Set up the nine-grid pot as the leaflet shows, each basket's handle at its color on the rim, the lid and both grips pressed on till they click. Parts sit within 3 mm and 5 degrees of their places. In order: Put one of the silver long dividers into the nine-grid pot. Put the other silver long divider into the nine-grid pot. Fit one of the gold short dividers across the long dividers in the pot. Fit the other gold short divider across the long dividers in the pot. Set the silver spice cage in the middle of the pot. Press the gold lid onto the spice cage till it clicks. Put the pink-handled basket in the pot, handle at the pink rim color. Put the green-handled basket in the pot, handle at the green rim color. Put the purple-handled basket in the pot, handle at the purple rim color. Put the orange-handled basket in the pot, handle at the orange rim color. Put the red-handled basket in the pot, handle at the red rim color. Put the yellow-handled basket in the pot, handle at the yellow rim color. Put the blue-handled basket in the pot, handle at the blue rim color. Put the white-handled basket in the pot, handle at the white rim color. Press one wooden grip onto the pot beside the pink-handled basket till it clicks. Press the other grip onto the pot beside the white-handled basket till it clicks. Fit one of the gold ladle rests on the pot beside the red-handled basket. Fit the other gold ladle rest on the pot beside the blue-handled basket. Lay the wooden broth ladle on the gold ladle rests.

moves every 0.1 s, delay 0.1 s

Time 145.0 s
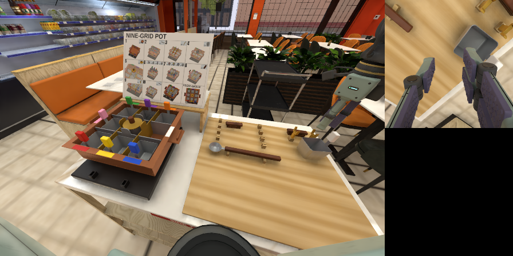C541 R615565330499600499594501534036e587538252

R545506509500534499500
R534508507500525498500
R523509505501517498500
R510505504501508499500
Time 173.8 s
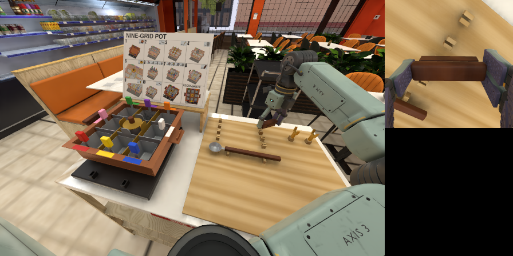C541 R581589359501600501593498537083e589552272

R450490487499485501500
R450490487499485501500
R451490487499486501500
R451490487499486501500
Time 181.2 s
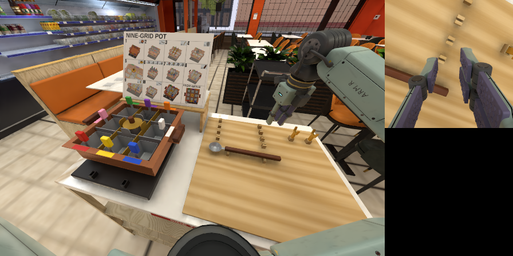C541 R587576349504599516599495510028e592551256

R552506510504518502500
R551507509504518502500
R550508509504517502500
R539510507503513501500
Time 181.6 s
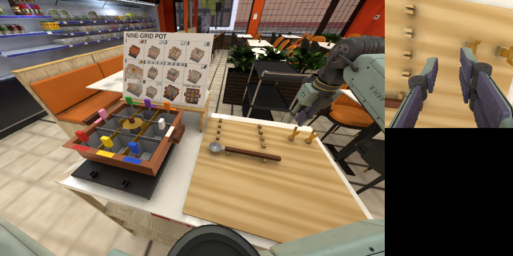C541 R609579352504598520599499483028e593553257

R525511506502509500500
R511507504501504500500
hold
hold
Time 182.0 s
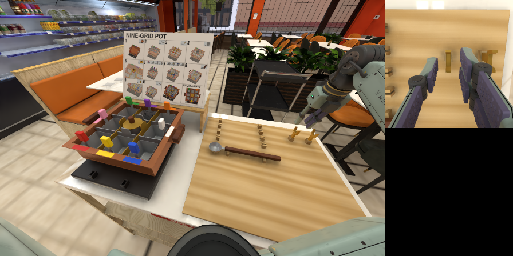C541 R617582354505598521597500475028e593555259

hold
hold
hold
R500510500
R500521500
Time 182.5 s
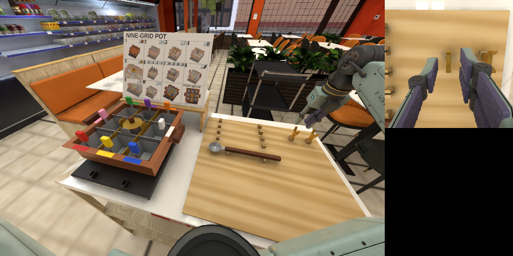C541 R616582354506598521597500475028e594556258

R500527500
R500527500
R500522500
R500515500
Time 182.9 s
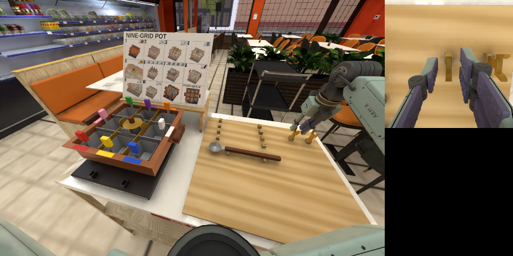C541 R616594354506598521597500475028e595561256

R499507500
hold
R500500500
R501500500500500500472
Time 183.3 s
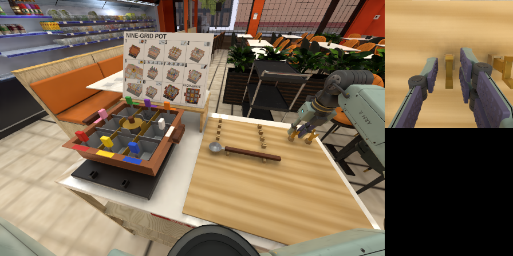C541 R616596354506598521597500475028e596562256

hold
hold
hold
hold
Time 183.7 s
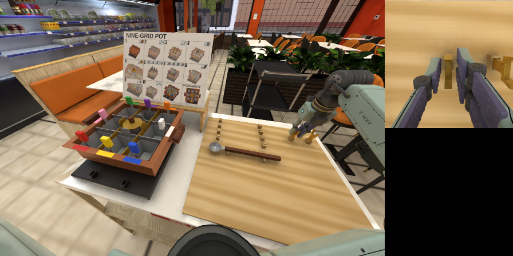C541 R616596354506598521597500475012e596562256

hold
hold
hold
hold
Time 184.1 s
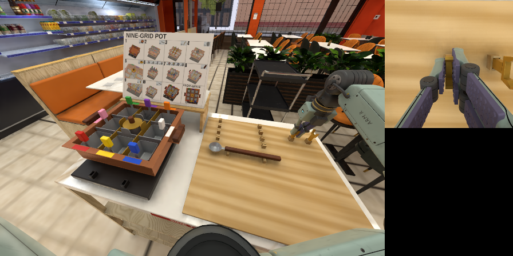C541 R616596354506598521597500475008e596562256

hold
R499490500
R497479499
R482474496e498490498
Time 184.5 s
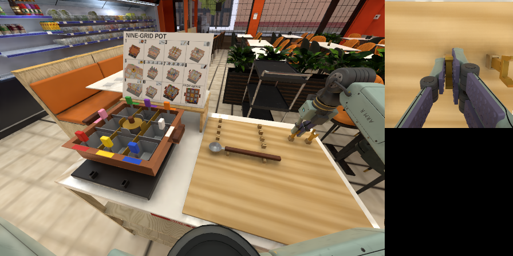C541 R616592354506598521597500475008e595560256

R466475494501501500500
R455479491
R450483490500501501500
R448485490
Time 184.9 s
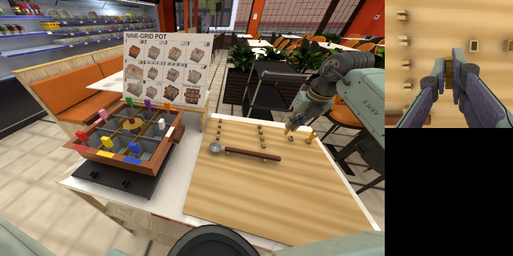C541 R598583350506597523596500474008e594556252

R447486490500501501500
R447487489500502501500
R447487489
R447487490
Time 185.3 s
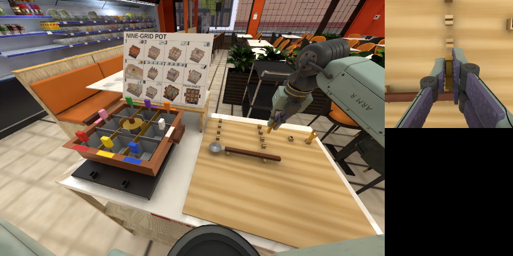C541 R574577346507597523596500472008e593550250

R447487490500501502500
R445486490
R446486489500501501500
R446487489500501501500
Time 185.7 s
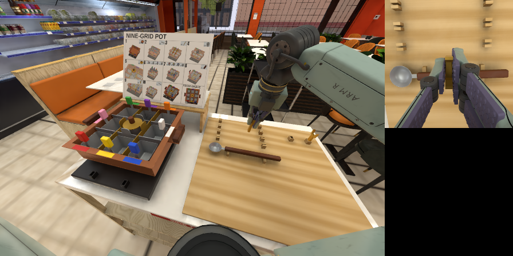C541 R551571341506597523595501470008e589542252

R446487489500501501500e490485516
R446487489500501501500e492494527
R446488489500501501500e490492528
R445489489500501501500e487489530
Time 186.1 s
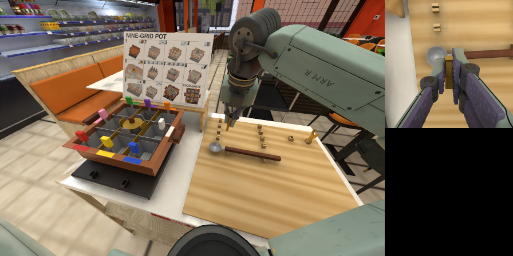C541 R528566336506597524595502469008e585536262

R447489490500501501500e484489532
R446490491e481491537
R445492491501501501500e478492540
R446493492501501502500e475495542
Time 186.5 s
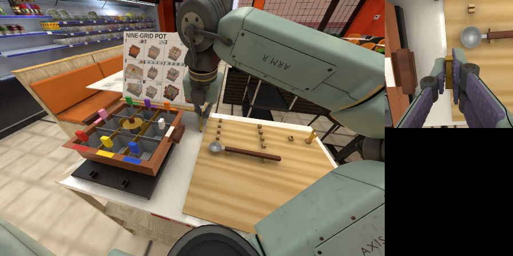C541 R504561332506597525594503467008e576532277

R446494491501501502500e471496544
R446496491e466494541
R446497489500501501500e461495540
R446498486e457497540
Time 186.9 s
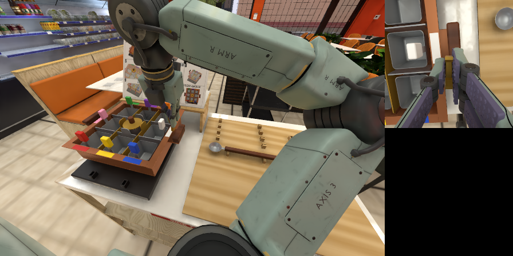C541 R480559327505597525594504465008e561529296

R449499484500500500500e456494532
R449500479500500499500e452492527
R450501475499500499500e449496526
R452502473498499498500e446500526
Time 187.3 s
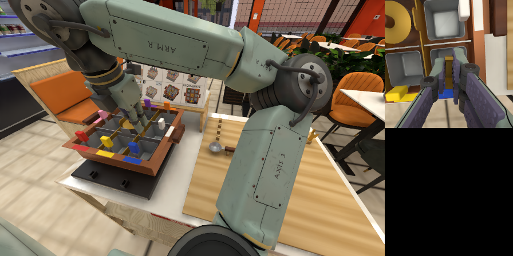C541 R457559318507597525594503465008e540526309

R453504472498498498500e444502523
R453507472498498498500e445503517
R453511473498498499500e446503512
R454518480498496500500e451507509
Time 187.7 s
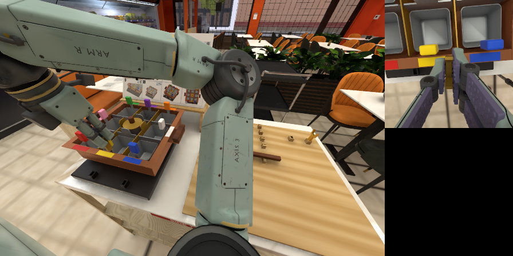C541 R436563306510597522594498467008e514527317

R456525489498495501500e454520514
R461535498499495502500e463527516
R471541506500496502500e479524513
R482538507500497502500
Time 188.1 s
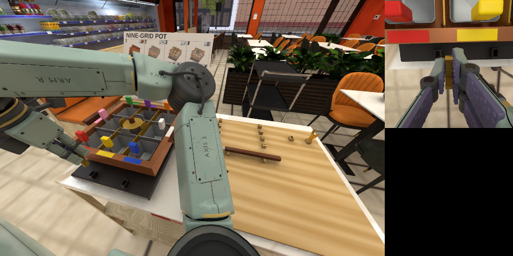C541 R420577304508597521596498473008e498536322

R492529504
R498516502
hold
R501500501
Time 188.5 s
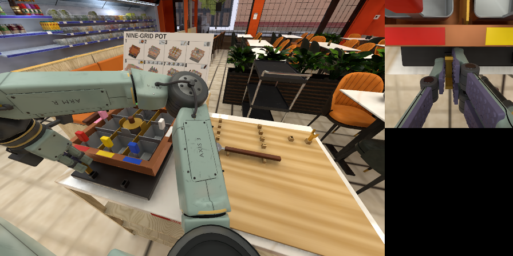C541 R418585305506598521597499475008e497540324

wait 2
R500500500
R500501500
R500503500
R500505500
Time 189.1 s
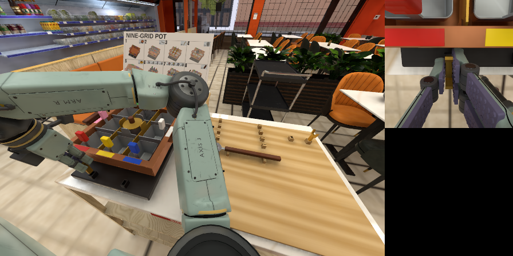C541 R418585305506598521597499475008e497540324

R500506500
R500506500
R500505500
R500505500
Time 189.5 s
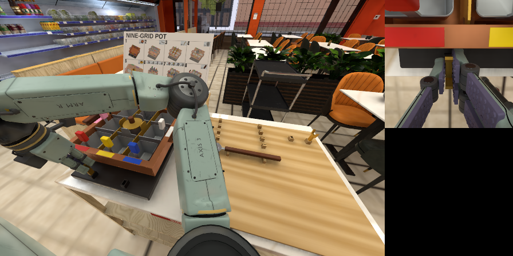C541 R418588305506598521597499475008e498541324

R500505500
R500506500
R500506500
R500505500
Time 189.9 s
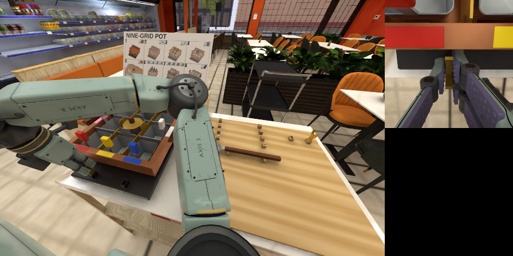C541 R418590305506598521597499475008e498542325

R500504500
R500503500
R500500500
hold
hold
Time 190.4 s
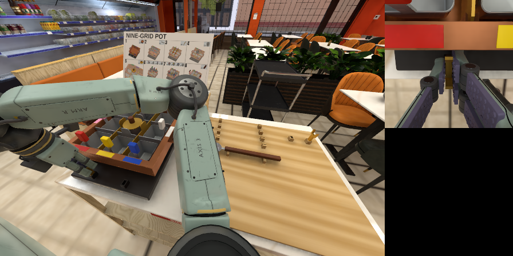C541 R418591305506598521597500475008e498542325

hold
hold
hold
R500500500500500500510
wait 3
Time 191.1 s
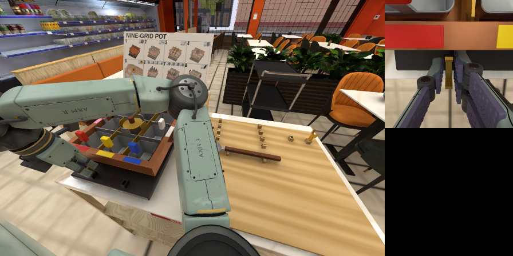C541 R418591305506598521597500475018e498542325

hold
hold
hold
hold
